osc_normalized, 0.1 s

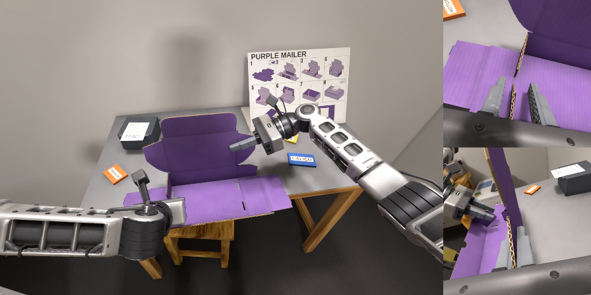R 515 -107 921, -2 94 -34, 100 0 -5, 3. L 414 88 840, 69 1 -72, 1 -100 0, 34. Base. Camera 121 -13 1298, 72 -11 -69, -15 -99 0

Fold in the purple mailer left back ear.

[0.000, 0.000, 0.000, 0.000, 0.000, 0.000, 1.00, 0.025, 0.001, -0.065, 0.000, 0.000, 0.000, 0.39, 0.000, 0.000, 0.000]
